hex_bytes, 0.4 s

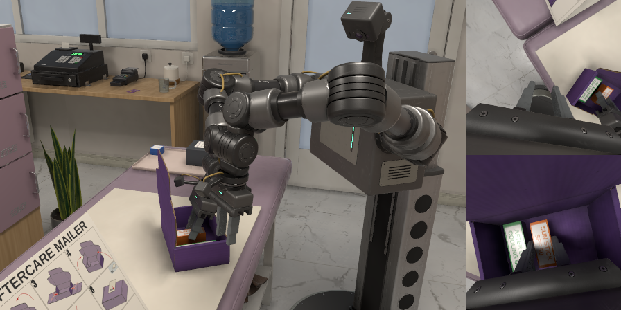R -112 681 1165, -36 93 -10, -29 -1 96, 33. L -10 540 914, -9 100 -2, -53 -3 85, 34. Base. Camera 736, 0 36 93, 100 -1 0

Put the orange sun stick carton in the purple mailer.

7BD7FD892800800800C1D800800800800800800B1F800800800
